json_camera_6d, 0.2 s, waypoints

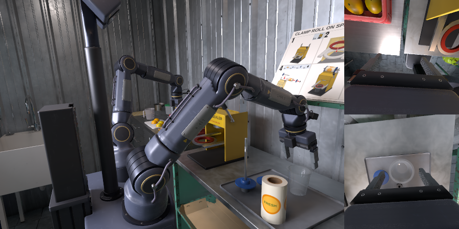R 474 167 774, 31 90 30, 40 16 -90, 96. L 37 21 1259, 6 98 21, 40 17 -90, 110. Base. Camera 493, -6 -98 -21
{"right": {"position": [0.474, 0.167, 0.774], "rotation": [0.862, -0.403, 0.309, 0.400, 0.163, -0.902], "gripper": 0.096}, "left": {"position": [0.037, 0.021, 1.259], "rotation": [0.915, -0.139, 0.379, 0.399, 0.166, -0.902], "gripper": 0.110}, "base": [0.000, 0.000, 0.000]}

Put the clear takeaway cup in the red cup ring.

{"right": {"position": [0.474, 0.179, 0.777], "rotation": [0.862, -0.402, 0.309, 0.399, 0.163, -0.902], "gripper": 0.096}, "left": {"position": [0.037, 0.021, 1.259], "rotation": [0.915, -0.139, 0.379, 0.399, 0.166, -0.902], "gripper": 0.110}, "base": [0.000, 0.000, 0.000]}
